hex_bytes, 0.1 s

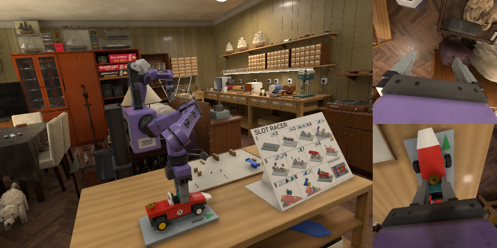R -51 402 608, 0 100 -1, 38 -1 -93, 33. L -158 207 1836, 0 100 0, -40 0 92, 94. Base. Camera 492, -2 24 97, 100 9 0

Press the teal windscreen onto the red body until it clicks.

8008017C1800800800C39800800800800800800000800800800
